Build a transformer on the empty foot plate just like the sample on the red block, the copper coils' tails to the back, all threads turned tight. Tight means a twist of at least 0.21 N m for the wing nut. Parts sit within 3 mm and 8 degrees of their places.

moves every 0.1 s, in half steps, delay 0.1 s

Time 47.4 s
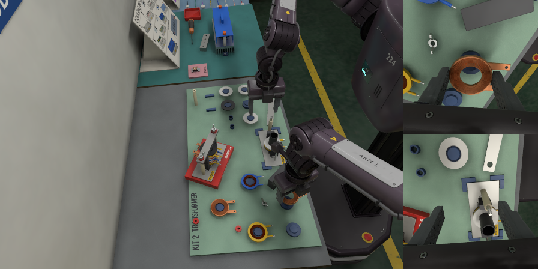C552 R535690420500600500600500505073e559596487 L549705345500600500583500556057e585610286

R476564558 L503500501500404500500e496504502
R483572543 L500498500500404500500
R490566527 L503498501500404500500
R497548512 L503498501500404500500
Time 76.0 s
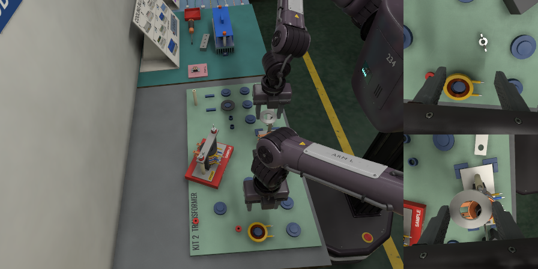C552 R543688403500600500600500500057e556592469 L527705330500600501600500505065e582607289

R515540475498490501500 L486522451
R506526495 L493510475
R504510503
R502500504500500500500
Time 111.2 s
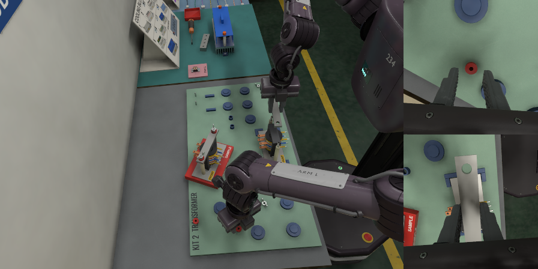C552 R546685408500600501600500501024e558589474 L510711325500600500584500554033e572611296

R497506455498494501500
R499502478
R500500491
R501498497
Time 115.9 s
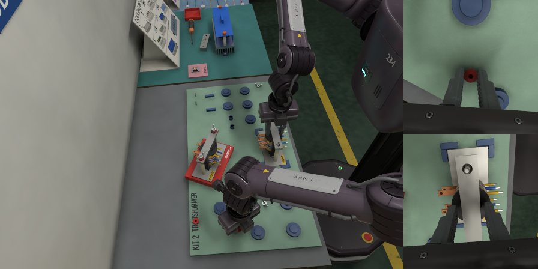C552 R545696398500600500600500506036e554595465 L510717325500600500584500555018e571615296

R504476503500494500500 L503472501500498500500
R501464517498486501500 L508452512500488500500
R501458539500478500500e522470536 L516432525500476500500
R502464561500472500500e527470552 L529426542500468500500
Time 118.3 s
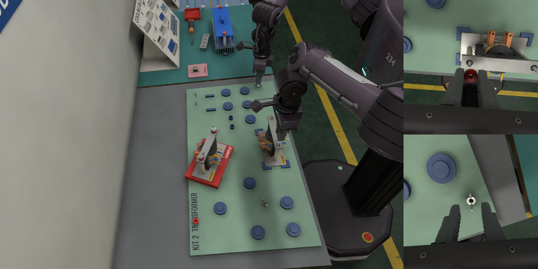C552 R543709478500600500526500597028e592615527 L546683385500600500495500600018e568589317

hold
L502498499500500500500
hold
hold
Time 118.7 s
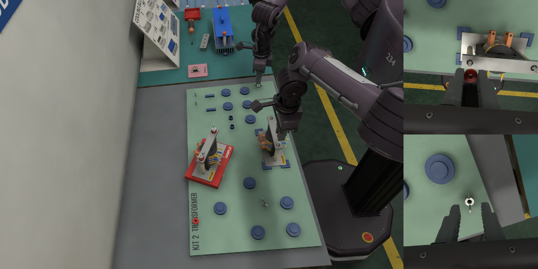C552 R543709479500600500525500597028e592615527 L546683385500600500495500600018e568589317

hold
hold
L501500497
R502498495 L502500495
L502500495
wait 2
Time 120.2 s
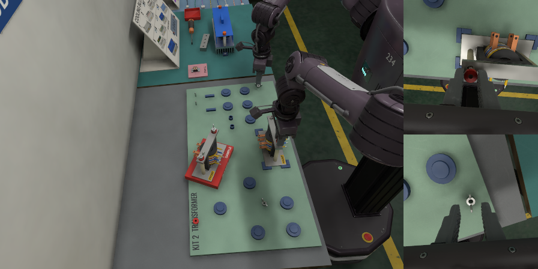C552 R543709478500600500525500597028e592615527 L546690384500600500495500600018e566592317

L502518499
L502516499
L502512499
L504508498
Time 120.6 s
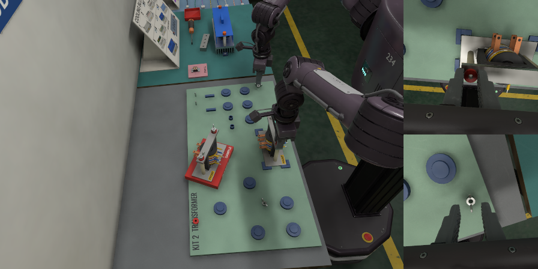C552 R543709478500600500525500597028e592615527 L546693384500600500495500600018e565594318

hold
hold
L504500498500500500513
hold
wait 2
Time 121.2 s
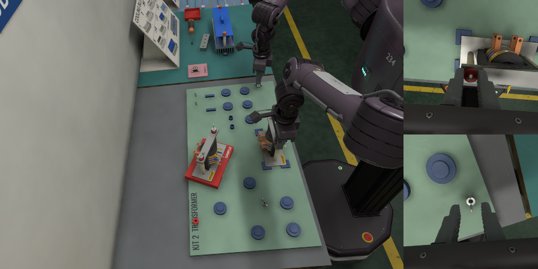C552 R543709478500600500525500597028e592615527 L546693384500600500495500600018e565594318

hold
hold
L499490498
L499474498
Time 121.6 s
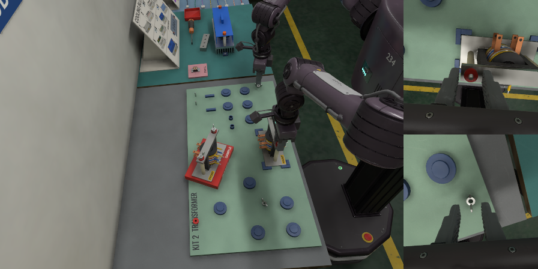C552 R543709478500600500525500597028e592615527 L546693384500600500495500600031e565594318

L490460489
L473452475500500500503e522476485
L452464459e519482484
L432486446e510496484
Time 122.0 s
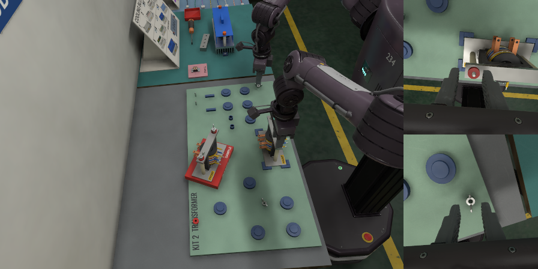C552 R543709478500600500525500597028e592615527 L542685381500600500495500600031e569590315

L420506438
L419518436
L422524437
L423528439
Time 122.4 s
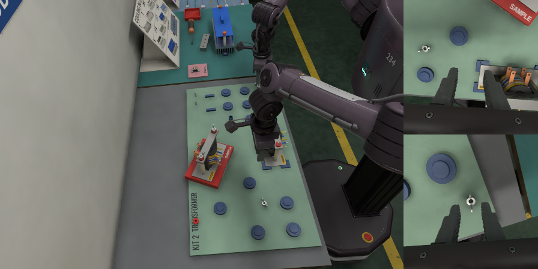C552 R543709478500600500525500597028e592615527 L524687367501600500495500600034e569593312

L423532439
L423536439
L424538441e475538516
L424538441e472544520
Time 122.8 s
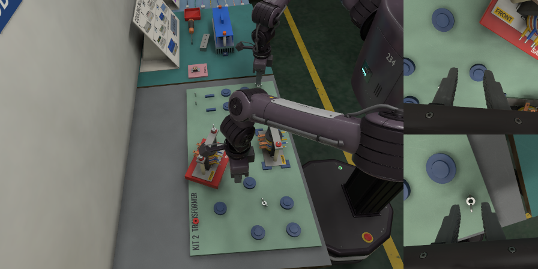C552 R543709478500600500525500597028e592615527 L507694354501600500495500600034e564599314

L425540440e467556524
L426540442e465560534
R502498499 L427542444e465566547
L431542446e465568563
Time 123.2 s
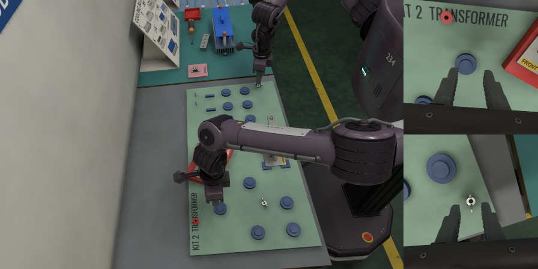C552 R543709478500600500525500597028e592615527 L490703340501600500495500600034e557611321

L444538456e469570570
L459526469e479558567
L479514483e488542550
L494502496
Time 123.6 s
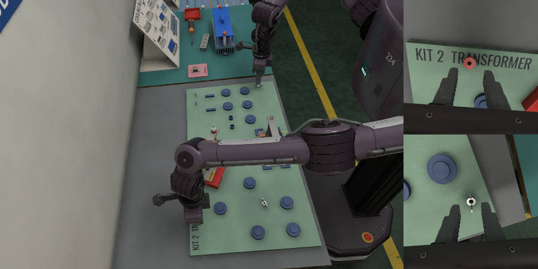C552 R543709478500600500525500597028e592615527 L478711331501600500495500600034e553623333

hold
hold
L505500497
L506508499
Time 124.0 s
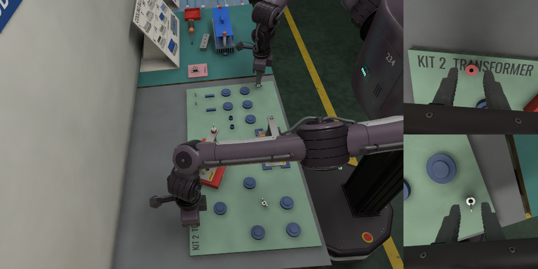C552 R543709478500600500525500597028e592615527 L477711332500600500495500600034e552623334

L507520501
L507526501
L506522499
L506514499
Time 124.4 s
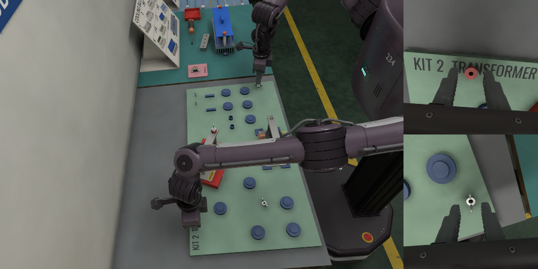C552 R543709478500600500525500597028e592615527 L477715332500600500494500600034e552626334

hold
L506500499
hold
hold
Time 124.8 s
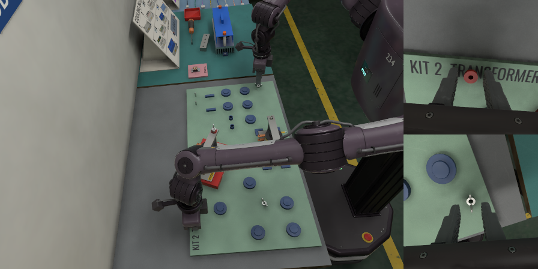C552 R543709478500600500525500597028e592615527 L477717332500600500495500600034e552626334

hold
hold
L508498498
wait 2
L506498499
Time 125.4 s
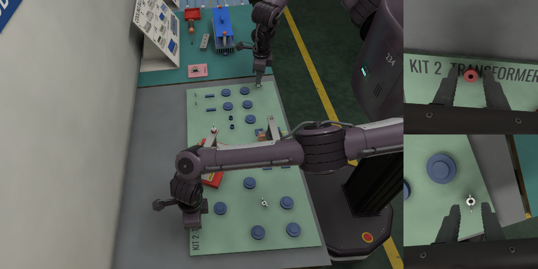C552 R543709478500600500525500597028e592615527 L478717332500600500495500600034e552626333

hold
L506498499500500500476
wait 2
L505498497
hold
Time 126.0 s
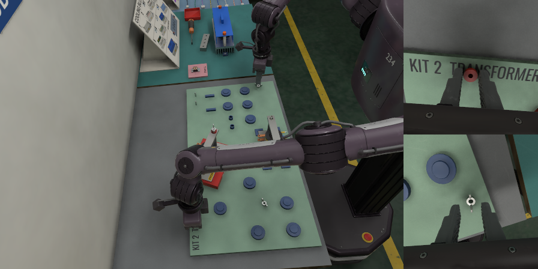C552 R543709478500600500525500597028e592615527 L478717332500600500495500600018e552626333

hold
L506496499500500500492
L506480499
L510462502500496500500
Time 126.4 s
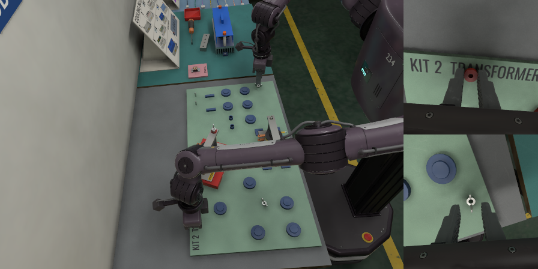C552 R543709478500600500525500597028e592615527 L478715332500600500495500600018e552625333

L525444519500488500500
L541432540500484500500
L555434556500480500500
L565446567502478499500
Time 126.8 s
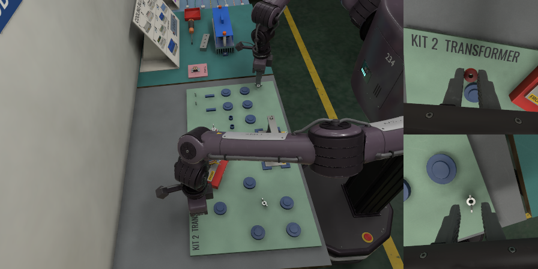C552 R543709478500600500525500597028e592615527 L485702340500600499483500599018e556613323

L568456574502478499500e517464474
L570464578502478499500e515460489
L571470581499478498500e512464501
L571474581499478498500e507470510
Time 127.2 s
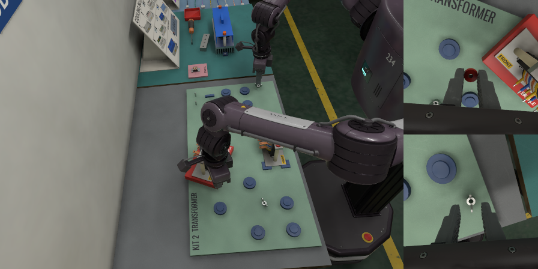C552 R543709478500600500525500597028e592615527 L500693357499600500467500594018e560604318

L571476579502480499500e505470515
L572478579502480499500e504472518
L572480579502478499500e501472526
L571482579502478499500e500474533
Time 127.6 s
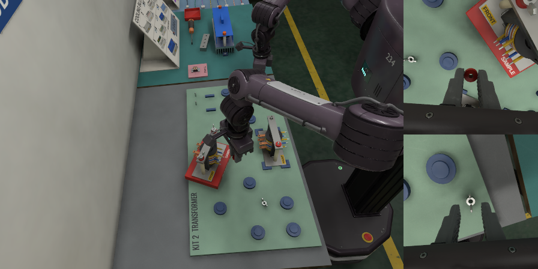C552 R543709478500600500525500597028e592615527 L515688376499600500452500588018e562597321

L572484579501478497500e495486536
L573484580499478498500e495484542
L571486581500478500500e497478550
L571486579500478500500e494488549
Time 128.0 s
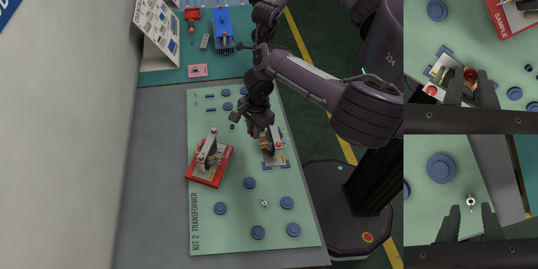C552 R543709478500600500525500597028e592615527 L530685394500600499438500578018e562592330

L570488578502478499500e492498548
L565490571502480499500e498492552
L549492552502486499500e505484544
L532496531500492500500e504488531
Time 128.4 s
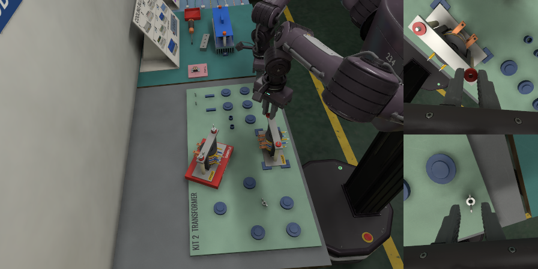C552 R543709478500600500525500597028e592615527 L543683410500600500427500569018e561590340

L516496515500496500500
L508498507502498499500
hold
L504498498
